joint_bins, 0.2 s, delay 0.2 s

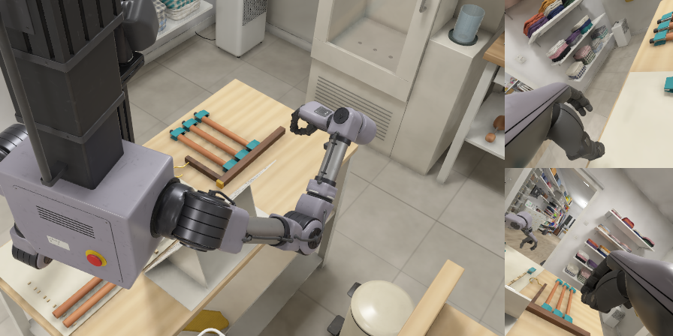R joints 39 27 88 87 -90 -49, 601 -250 1142, 17 47 -87, 30 81 50, 0, tips 14 40 124, 21 50 125, 5 50 124, -12 41 60, -27 39 55. L joints -8 5 110 -21 -73 43, 419 361 880, 2 2 -100, -76 -64 -3, 59, tips 15 -10 125, 24 -83 125, 5 -84 125, -11 -40 66, -27 -38 59. Torso joints 533. Base. Camera -569 -526 2231, 65 22 -73, 38 -93 5

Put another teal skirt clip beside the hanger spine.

128 128 129 128 128 128 0 128 128 128 128 128 128 128 128 128 128 128 128 128 128 128 128 128 128 128 128 128 155 128 128 128 128 128 128 128 128 128 128 128 128 128 128 128 128 123 122 131
